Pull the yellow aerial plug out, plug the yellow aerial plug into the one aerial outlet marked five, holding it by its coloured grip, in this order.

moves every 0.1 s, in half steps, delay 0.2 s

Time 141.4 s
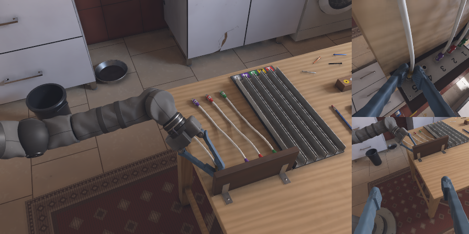C550 R522642263491554583599501510124e470627152 L525696366566558452573435523010e402661372

R500498500 L491500527
L489500533
R500500500 L492498525
hold
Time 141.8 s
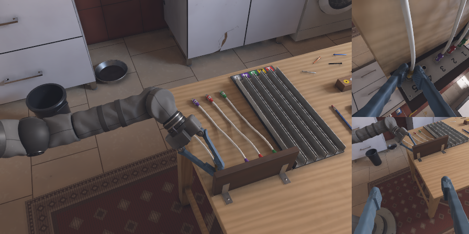C550 R523642262491554583599501510124e470627152 L524696368566557451573436522011e402660373

L499500506
hold
L499500502
hold
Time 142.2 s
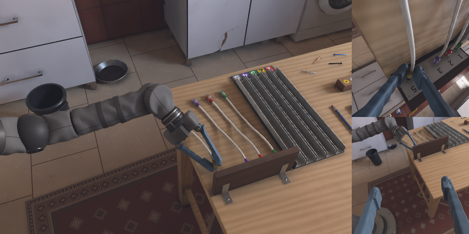C550 R522642262491554583599501511124e470627152 L523696371566557451573436522011e402659374

L500500496500498500500
L503500488502496501500e496514488
L505500480503494502500
L506498475503492502500
R499500502 L505500477504492500500
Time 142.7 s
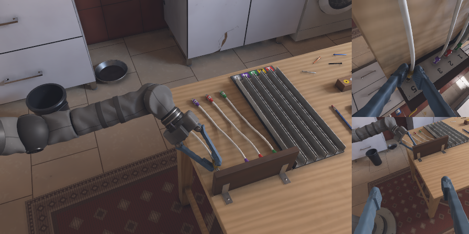C550 R522642262491554583599501510124e470627152 L523696371566558452573436523011e401660374

L504500482
L504500486
hold
L502500492
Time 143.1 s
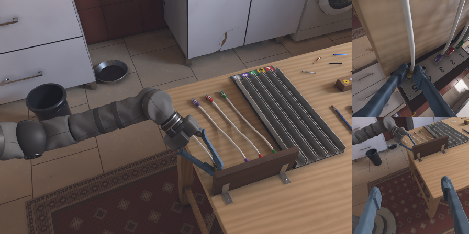C550 R522642262491554583599501510124e470627152 L524696367567559455573436524011e400663372

L502500492
L502500492
L505500489
L505500489
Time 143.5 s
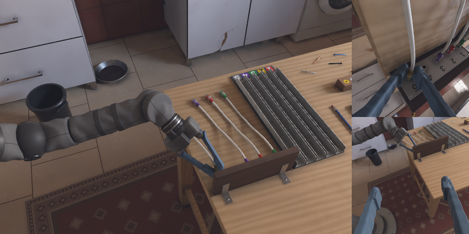C550 R522642262491554583599501510124e470627152 L524696366568559456572435525011e400663371

hold
hold
L504500486
L505500480
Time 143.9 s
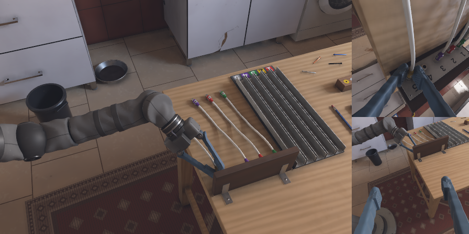C550 R522642263491554583599501510124e470627152 L524696365568559456572435525011e400663371

L509500473
L509500470
L509500470
R501500498
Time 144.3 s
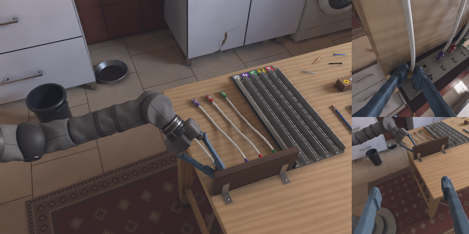C550 R522642263491554583599501510124e470627152 L525696365568559457572435525011e400663371

hold
hold
L502500489
L499500497
L498500503
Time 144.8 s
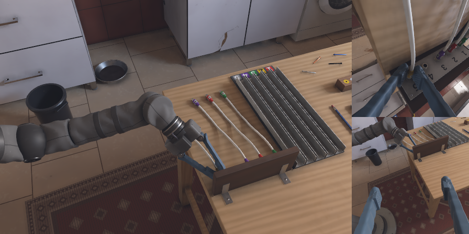C550 R522642263491554583599501510124e470627152 L525696364568559457572435525011e400664370

L496500507
R500500500
hold
L497500505
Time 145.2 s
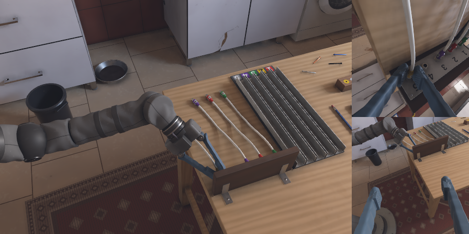C550 R522642262491554583599501510124e470627151 L525696364568559456572435524011e400663370

hold
hold
L500500500
hold
L499500502
hold
R500500500 L500500500
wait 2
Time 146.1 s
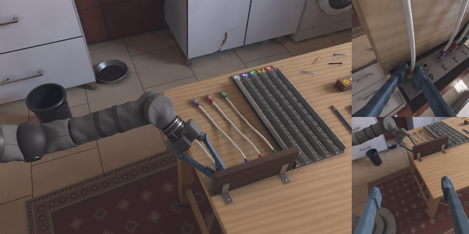C550 R522642262491554583599501510124e470627152 L525696364568559456572435525011e400663370

hold
L500500500500500500511
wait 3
L496496502
L481484512
L464470525
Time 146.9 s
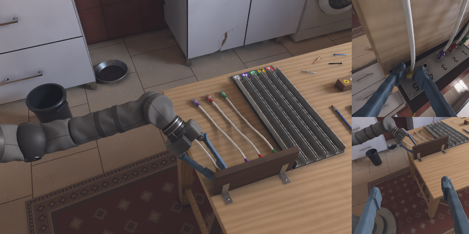C550 R522642262491554583599501510124e470627152 L525696364568559456572435525022e400663370

L446454535
L435442542
L419428549502498501500
L409420553506496501500
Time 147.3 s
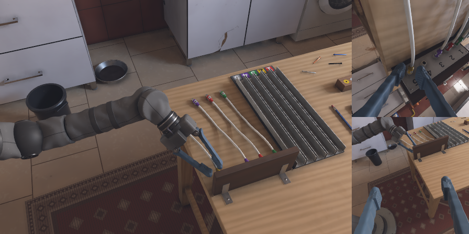C550 R522642262491554583599501510124e470627152 L521692367568559456572435525022e396664374

L410414541516488505500
L418420523523480509500e429484548
L434426509530474511500e449480542
L444436499532472513540
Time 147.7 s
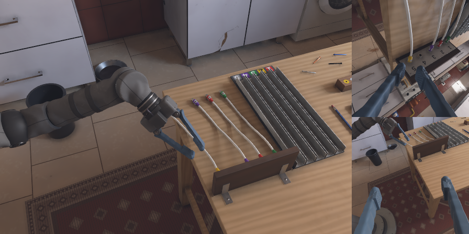C550 R522642262491554584599501510124e470627152 L508680375569561460572435525022e384662383

L460448497529476510500
L472462497521480508500e490468532
L482478499
L491490499505494503500
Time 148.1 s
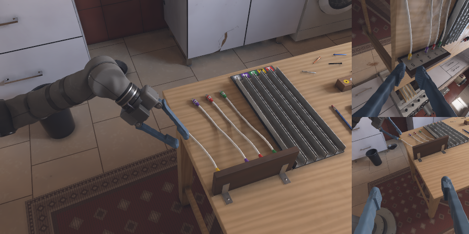C550 R522642262491554583599501510124e470627152 L498670375569570481572435524022e377659389

hold
hold
hold
hold
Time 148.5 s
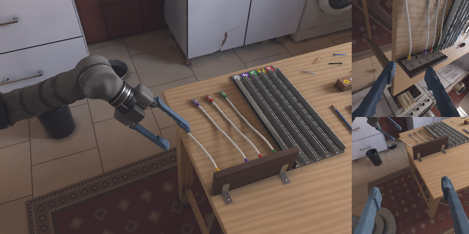C550 R522642262491554583599501510124e470627152 L496667375568572488572435525062e376656391

hold
hold
hold
hold
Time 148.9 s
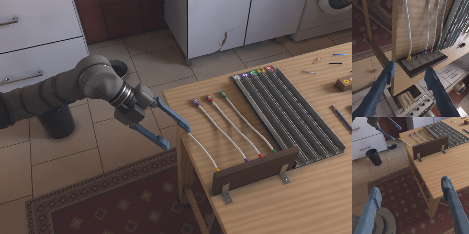C550 R522642262491554583599501510124e470627152 L496667375568572488572436525062e376656391

hold
hold
hold
hold
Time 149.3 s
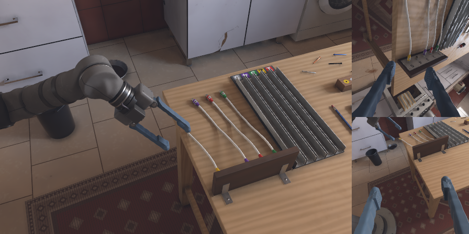C550 R522642262491554583599501510124e470627152 L496667375568572488572436524062e376656391

done
